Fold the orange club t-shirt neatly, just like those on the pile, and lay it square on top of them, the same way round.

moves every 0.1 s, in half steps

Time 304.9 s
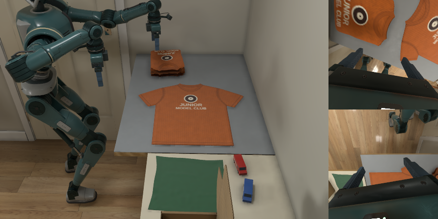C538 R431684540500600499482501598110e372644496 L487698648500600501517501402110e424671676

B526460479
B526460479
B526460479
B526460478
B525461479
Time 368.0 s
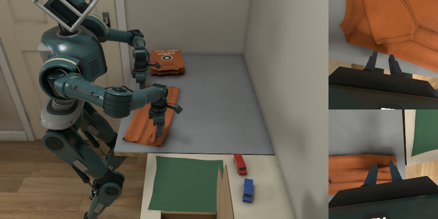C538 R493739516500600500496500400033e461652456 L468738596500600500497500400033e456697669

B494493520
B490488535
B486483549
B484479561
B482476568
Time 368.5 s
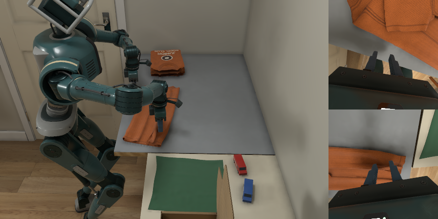C538 R492739525500600500513500401033e470652459 L456738600500600499513500401033e435697670

B481474574
B480473575
B480473574
B482476569
B484479561
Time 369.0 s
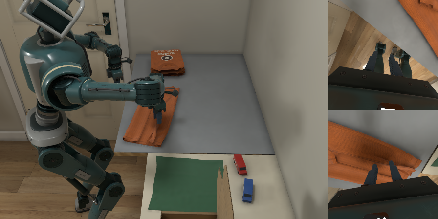C538 R489739539500600500538500408033e485652470 L434737602500600500539500408033e395697664

B487482550
B490487538
B493492524
B497497510
hold
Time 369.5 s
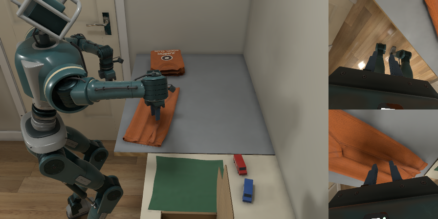C538 R487739544500600500548500412033e491652476 L425738601500600499548500412033e377697657

hold
hold
hold
R502498492500504500500 L504498489500502500500
R504498484500510500500 L509496475500506500500
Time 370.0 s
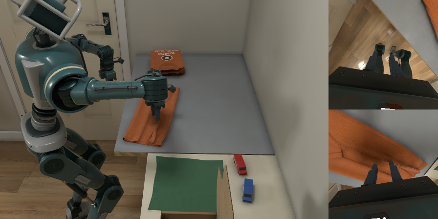C538 R487739543500600500546500411033e491652475 L426737599500600499546500411033e379697657

R504498475500514500500 L515494460500510500500e547500485
R504496468500518500500 L519494449500514500500e563488484
R507496463500522500500 L525494438500516500500e578478479
R507496458500526500503 L528494428500518500503e586482467
R508496456500526500500 L529494422500520500500e588478459
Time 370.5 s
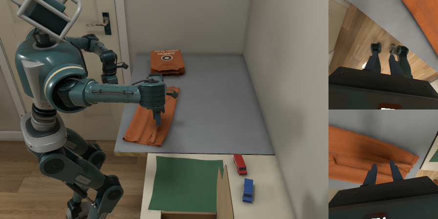C538 R489738534500600500527500404036e488652466 L432736584500600500534500406036e396694651

R505496457500526500500 L529496422500520500500e583482452
R503498461500524500500 L529496425500520500500e574488447
R504498463500522500500 L529498425500520500500e567500439
R504498468500520500500 L529498425500520500500
R502500471500520500500 L529498425498518499500
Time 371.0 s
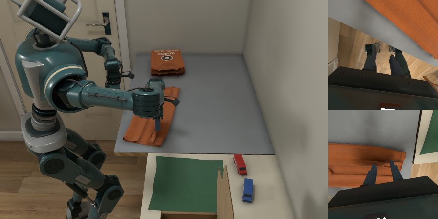C538 R490737524500600500507500400036e484652456 L440735564499600500516501401036e416692636

R501500473500518500500 L529498425498518499500
R500500475500518500500 L529500425498518499500
R498502478500516500500e488516473 L529502425500520500500
R499504481500516500500e488520475 L529504425500520500500
R497506480500514500500 L529508425500518500500
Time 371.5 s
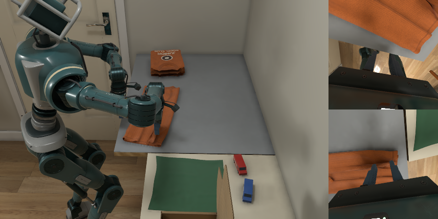C538 R490738518500600500493500400036e481656448 L447736546499600500500500400036e427691617

R496508482500514500500 L529512425499518497500
R494512485500512500500 L529516425499518497500
R493514487500512500500 L529518427498518499500
R494514490500510500500 L526518435500516500500
R495512493500508500500 L522516446498512499500
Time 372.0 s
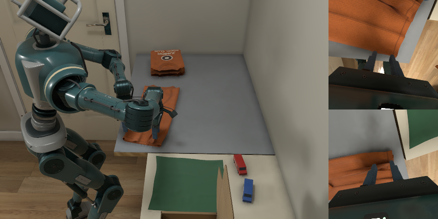C538 R488741514500600500481500402036e479658445 L455740525500600501483501401036e432691598

R496510495 L518514459498510499500
R496508498500502500500 L511510472498508499500
R498504499 L506506485
hold
L500500500
hold
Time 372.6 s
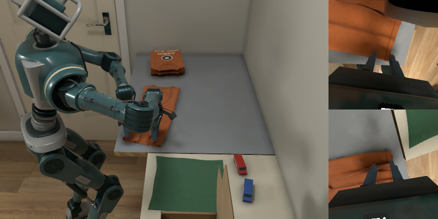C538 R488743513500600500479500402036e479658445 L457742520500600500479500402036e433691591

R500502500 L500500500
R501510498 L502508501
R502518496 L502518501
R504522497500502500500 L502522501
R504524497 L502522501
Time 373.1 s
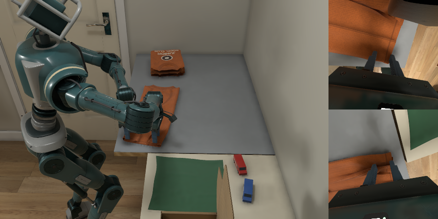C538 R488746513500600500479500402036e479659445 L458746520500600500479500402036e432692591

R502524496 L501522503502500501500
R502522496502500501500 L501520503
R503514499 L502514501
R503510499 L502510501
L502508501
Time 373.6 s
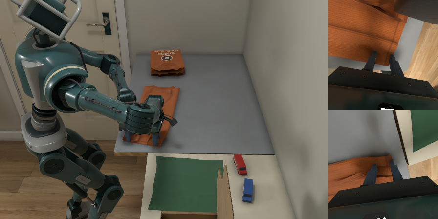C538 R488750512500600501479501402036e479661445 L458749521500600500479500402036e432694591

R501506498
L502506501
hold
hold
R501504498
hold
R501506498
hold
R501506498500500500496 L502506501500498500496
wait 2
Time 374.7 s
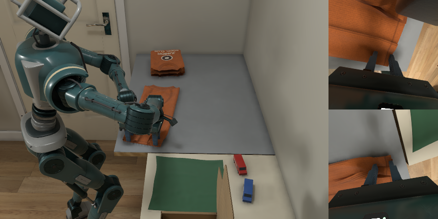C538 R488749512500600501479501402032e479661445 L458749520499600500479500402032e432694591

hold
R501506498497500501496 L502508501501500498496
hold
R500506500500500500496 L501506503502500501496
hold
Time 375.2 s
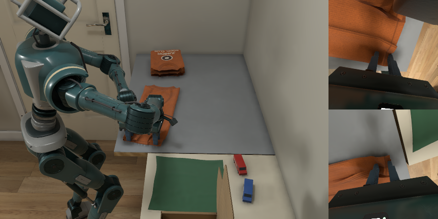C538 R489750512500600500479500402025e479661446 L458749520500600500479500402026e432694591

R501506498500500500496 L499506502500500500495
hold
R501506498500500500495 L501508503500500500496
L502506501502500501500
R501506498500500500496 L501506503502500501495
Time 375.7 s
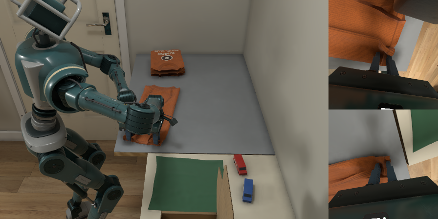C538 R489750512500600501479501402015e479661445 L458749520500600500479500402014e432694591

L501508503
R499506497499500502495 L501508503502500501496
L501506503
R501506498498500499497 L501506503501500498497
hold
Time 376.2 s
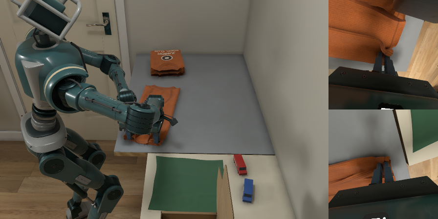C538 R489750512500600500479500402007e479661446 L458749520500600500479500402008e432694591

R498508499500500500497 L501508503502500501497
hold
R499506497 L499506502
hold
hold
L501506503500500500490
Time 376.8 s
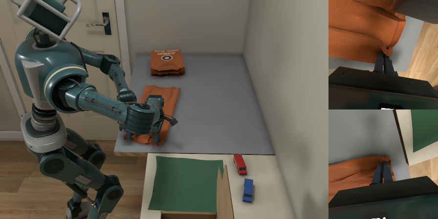C538 R489750512500600501479501402005e479661445 L458749520500600500479500402004e432694591

hold
hold
L499508502
hold
hold
hold
L501506503
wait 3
R499504497497500501500 L501502503500498500500
R501498498 L501498503
R500492500495500502490 L500490504497498501500
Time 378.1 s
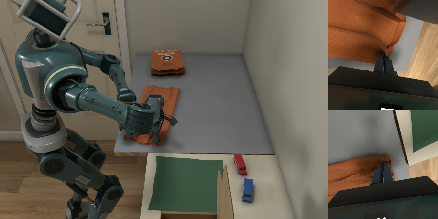C538 R489749512500600500479500402005e479661446 L458749521500600500479500402004e432694591

R501484503493498501500 L499482506
R502476505493498501500 L501476507495498502500
R502472505493498501500 L502472508493498501500
R503472506493498501500 L501472510493498501500
R504472509492498502500 L500472512495500502500
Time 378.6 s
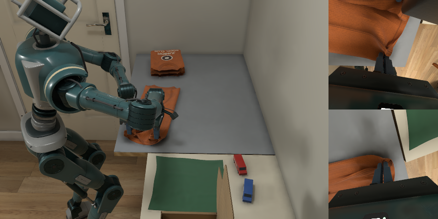C538 R489743514499600494480494402004e481658448 L458743523499600495481495402004e432693596

R506474510492500502500 L500472512495500502500
R503474511493500501500 L502474513493500501500
R504474514493500501500 L502474513492500502500
R504474514493500501500 L501474514492500502500
R505478512493500501500 L503478515495500502500
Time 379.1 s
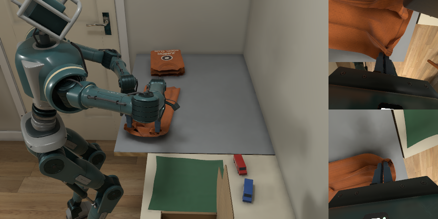C538 R490736517498599487481487403004e484655454 L459736526498599488481488402004e432692601

R505480512495500502500 L502482513495500502500
R503486511495500502500 L502486508
R502490508e506488515 L501490507497500501500
Re502490508
hold
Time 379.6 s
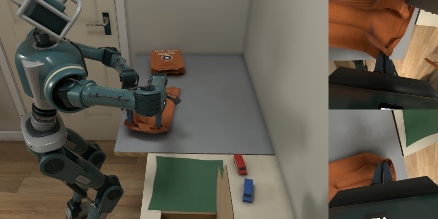C538 R491733519497599484481484403004e485652458 L459732528497599485481485403004e431691604

hold
hold
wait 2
R502496501 L500496500497500501500
R503490504497500501500 L499490502
R502484508496500500500 L498484504496500500500
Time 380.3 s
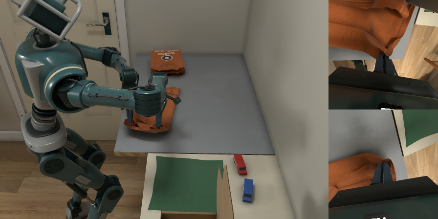C538 R491732519497599484481483403004e485652458 L459731528497599484481484403004e431691605

R505480512496500500500 L499480506494500499500
R506476515493500501500 L500478509493500501500
R508474515492500502500 L500474509492500502500
R507474517492498502500 L500472512490500501500
R506474519490498501500 L500474513490500501500
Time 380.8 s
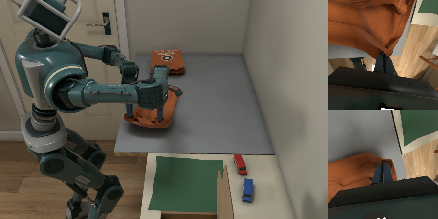C538 R493726523495597478482477404004e487649464 L459725531496597478482477404004e430691609

R506474522490500501500 L500474516490500501500
R506474522490500501500 L499476518489500503500
R506474522490498501500 L500476521489500503500
R508476523488498500500 L502478522489498503500
R506480522488500500500 L502480522490498501500
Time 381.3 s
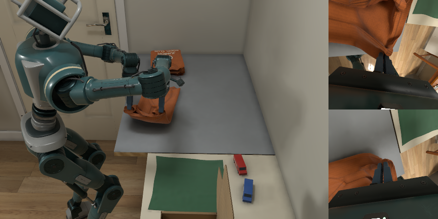C538 R494719529494595469483468407004e489646474 L459718536494595468483468407004e428691615

R506484519490500501500 L501484519490500501500e490498527
R504488514493500501500 L503488515493500501500
R501492510495500502500 L502490513495500502500
R500496504
hold
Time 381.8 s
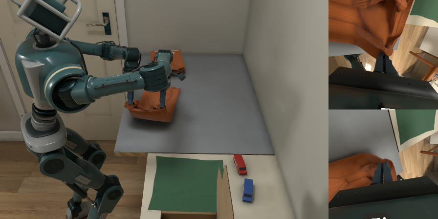C538 R495716533493593463483462409004e490644481 L459715539493593463484462409004e426691620

hold
hold
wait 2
B502502500
B506507500
B510513500
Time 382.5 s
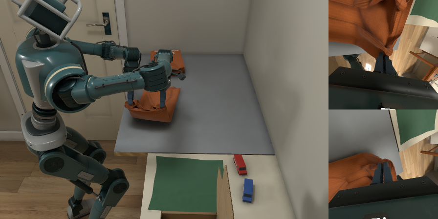C538 R495716534493593463483463409004e490644482 L459715540493593463483463409004e427691621

R501500503 B515520500
B519525500
B522529500
B524532500
B527535500
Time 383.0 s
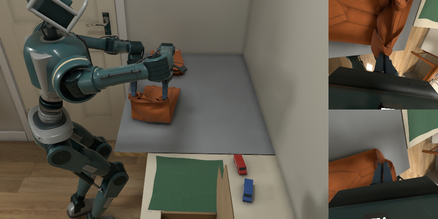C538 R498716551493593463483463409004e493644499 L462715557493593463484462409004e429691638

B528536500
B528536500
B527536500
B526534500
B525532500
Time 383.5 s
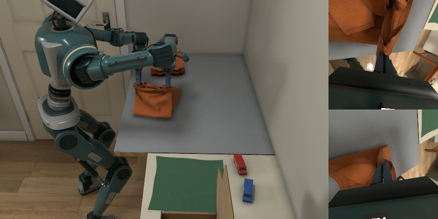C538 R502716574493593463483463409004e496644522 L466715581493593463484462409004e433691661

B522528500
B518524500
B514518500
B509512500
B505506500
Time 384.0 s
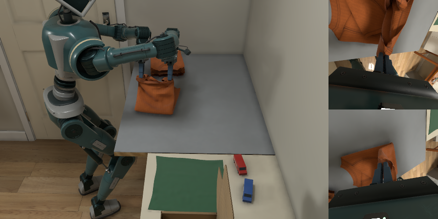C538 R504716589493593463483462409004e499644537 L468715595493593463484462409004e435691676

hold
hold
hold
hold
hold
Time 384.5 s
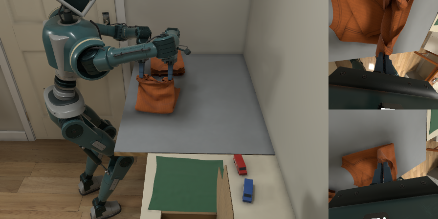C538 R504716589493593463483463409004e499644537 L468716596493593463484462409004e435691676

R501502503497500501500 L501502503497500501500
R502506508496500500500 L501506507496500500500
R502512513493498501500 L502512513493500501500
R503514515490498501500 L500514516490498501500
R506516519487498502500 L501518519487498502500
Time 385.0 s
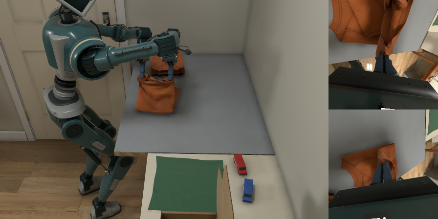C538 R505718592493590458485457411004e500646543 L469718598493590457485457411004e433694679

R506520522486500501500 L503520520486500504500
R505522523486500501500 L505522521486500504500
R505522523486498501500 L504524523486498501500
R506522522487498502500 L503524520486498501500
R506524522486498501500 L503524520487500502500
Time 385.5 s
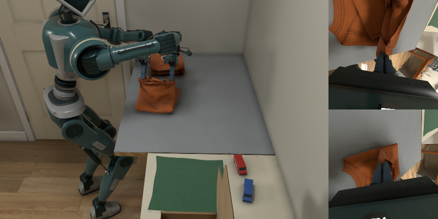C538 R507724598491584446486446417004e500650557 L470724604491584446486446417004e426701684

R506524519486498501500 L504524518487500502500
R506524519487498502500 L504524518487498502500
R506524519488500500500 L504526518487498502500
R506526519488500500500 L502526517487500502500
R507526517487500502500 L502526517486500501500
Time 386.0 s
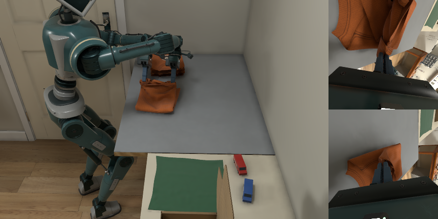C538 R508731603490577437488436424004e498657569 L470731608490577437488436424003e419706687

R507526517487500502500 L505526516487500502500
R507528517488498500500 L505528516487500502500
R507528517488498500500 L504528514487498502500
R506528515488498500500 L501528514487498502500
R505526516488498500500 L503526515488498500500
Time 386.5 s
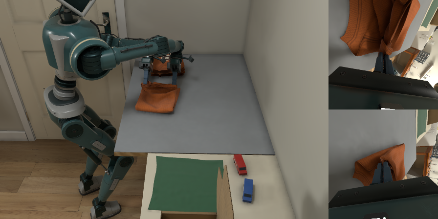C538 R509739607490569428490428432004e493666581 L471738613489569428490427432003e413711688

R506524515490498501500 L502524513490500501500
R505520512491498500500 L501522510493500501500
R502516508494500499500 L502516505495500502500
R501510507496500500500 L502510505496498500500
R501506503 L501506503
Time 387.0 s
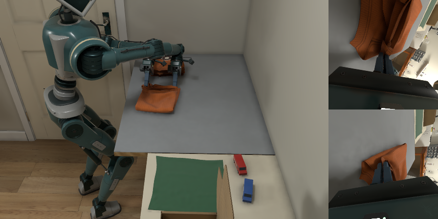C538 R510743609489564424491423436004e487674589 L472742615490564424491423436003e410714688

hold
hold
hold
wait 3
L500500500499500502500
hold
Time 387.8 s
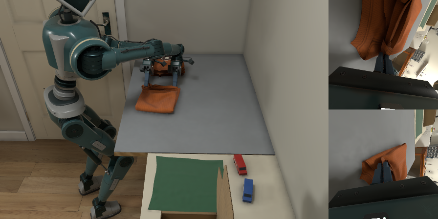C538 R510743609490564424491423436004e487674590 L472743615489564424491423436003e410714688

hold
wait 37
R502502501502500501510 L500500500503500499510
R501504503504500502514 L500502500504502500514
R501504503504500500500 L500502500504500500500
R499504502504500500500 L499504502504500500500
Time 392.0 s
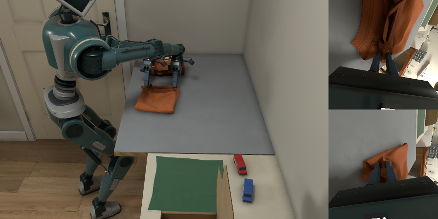C538 R510744610489566426491425435018e487674589 L472743615489566426491425435017e410714688

R500500500504500500500 L499502502504500500500
R500500500505500498500 L499500502505500498500
R502500505510500499500 L502500505510500499500
R502500513516500500500 L503500511515500497500
R501500519522500498500 L504500518520500497500
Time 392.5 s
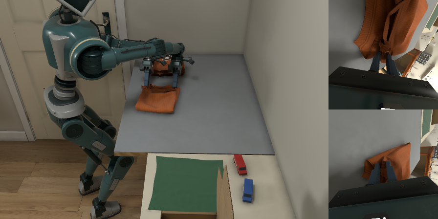C538 R510744611490572431491430429018e489671586 L472743616490572431490430429017e412712689

R503500520523500496500 L502500522524500497500
R502498522525500496500 L503498524527500496500
R504496523527500496500 L504496523527500496500
R504494523529500497500 L504494523527500496500
R501492523529500497500 L504490523528500495500
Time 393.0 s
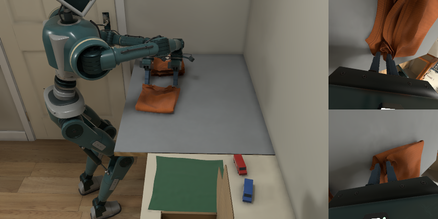C538 R511743617493586450488449415018e494665578 L473742622492586450488449415017e415706691

R502486522529500497500 L504486523530500496500
R501482519529500497504 L503480520529500497504
R501474514529500497500 L501472514529500497500
R500466509527500496508 L501466510527500496509
R497460505528500495500 L502462505528500495500
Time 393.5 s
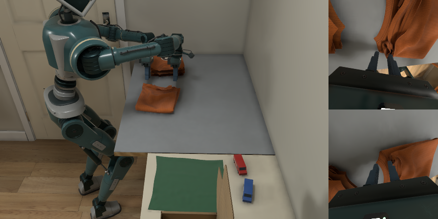C538 R512737621496596474487473405027e499659566 L473736627496596474487473404028e422698691

R497460501527500496506 L502460501528502495505
R496462498526500498500 L502462496527500496500e538454484
R497468496524500497500e506476444 L501466494523500499500e535448485
R497476494520500497500 L500474496519500499500e531452485
R498484495514500499500 L500482496515500497500e522464489
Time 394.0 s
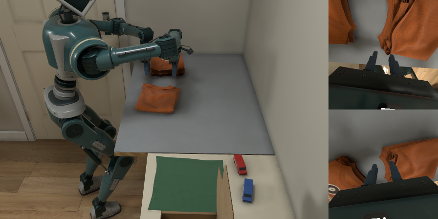C538 R511728621500600496486496401033e501652551 L474727626499600496486496401033e431686688

R499492497 Le510484494
hold
R500500500500500500500 L500500500500500500500
hold
hold
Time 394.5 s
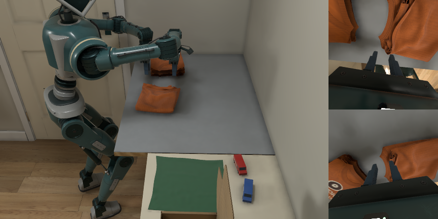C538 R511727621500600500486500401033e501652549 L474726626500600500486500401033e432684687

hold
B498500494
B494501481
B489503464
B485504449
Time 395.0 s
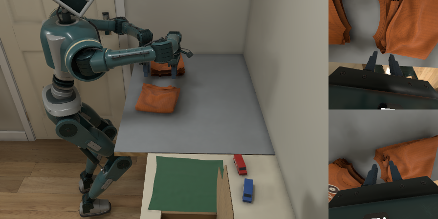C538 R510727611500600500479500402033e496652542 L473726619500600500479500402033e435684684

B483505439
L500500500 B481506432
B479507428
B479507429
B481506434
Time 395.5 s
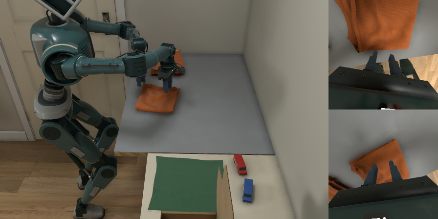C538 R500727577500600500455500411033e471652515 L467726594500600500455500411033e446684667

B484505442
B487504454
B491502468
B496501485
hold
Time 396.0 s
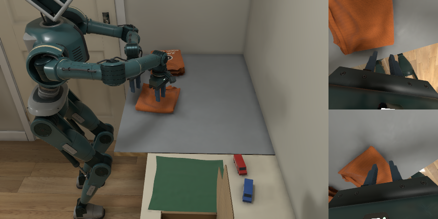C538 R493727562500600500444500417033e452652502 L462726583500600500444500417033e451684656

hold
hold
hold
R504500506498496500540 L502500500498496500540
R507500512498490500540 L506500502498490500540
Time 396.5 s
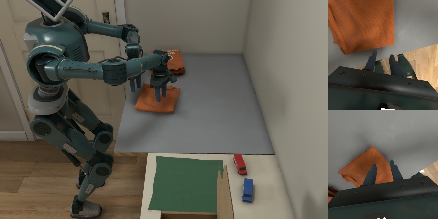C538 R494727563500600499446499416041e453652503 L462726583500600499446499416039e451684657

R511502521496484502540 L508502502496484502540
R513502525496482502540 L510504503496482502540
R516506533494478502540 L512506503494478502540
R518508533494476502540 L512508505494476502540
R518510535494474502538 L512510507494474504539
